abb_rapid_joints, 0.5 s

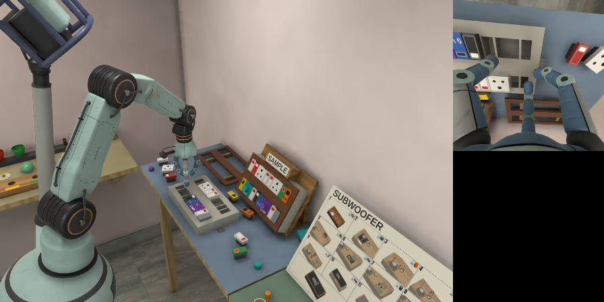R joints -32 18 104 -8 49 -34, 382 246 885, 0 0 -100, 33 95 0, 48, tips 0 -62 146, 15 9 146, -15 8 147. Torso joints 177. Base. Camera 60 -991 1735, 31 80 -51, 93 -38 -2
MoveAbsJ [-32.2,18.0,104.4,-7.7,48.9,-34.2], vmax, fine, tool0;
g_MoveTo 47.9;
Set_thumb [0.0,-62.0,146.2];
Set_index [14.7,8.7,146.4];
Set_middle [-14.6,8.3,146.7];
Set_torso [177.5];
Set_base [0.0,0.0,0.0];

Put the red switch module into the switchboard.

MoveAbsJ [-40.7,18.9,104.5,-9.2,48.9,-84.6], vmax, fine, tool0;
g_MoveTo 48.2;
Set_thumb [0.0,-61.8,146.3];
Set_index [15.0,8.4,146.6];
Set_middle [-14.8,8.3,146.7];
Set_base [-0.1,-0.1,0.0];
